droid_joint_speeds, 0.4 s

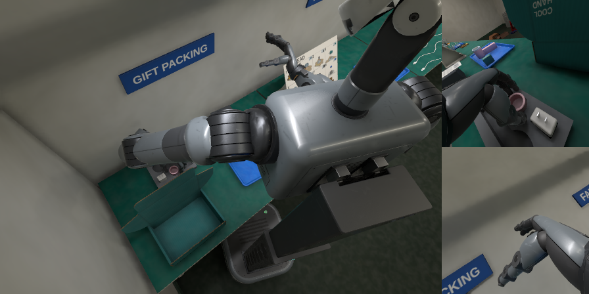R joints -2 37 -22 110 -126 -10 -133, 542 -62 1242, 50 86 -7, 80 -43 42, 96, tips 17 -13 122, 29 106 123, 6 107 125, -18 107 121. L joints 26 56 -80 43 -45 67 48, 327 394 820, -25 5 -97, 17 99 1, 53, tips 17 -12 124, 27 -81 125, 6 -82 124, -13 -40 63. Torso joints 882. Base. Camera -169 314 1838, 48 -14 -87, -25 -97 2

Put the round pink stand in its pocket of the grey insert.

[0.00, 0.00, 0.00, 0.00, 0.00, 0.00, 0.00, 0.00, 0.000, 0.000, 0.000, 0.000, 0.000, 0.000, 0.000, 0.000, 0.000, 0.000, 0.000, 0.000, 0.00, 0.06, 0.01, 0.09, -0.01, -0.01, 0.03, 0.44, 0.000, -0.005, 0.000, -0.001, 0.006, 0.000, 0.000, 0.002, 0.000, 0.000, 0.000, 0.003, 0.000, 0.000, 0.000, 0.000]
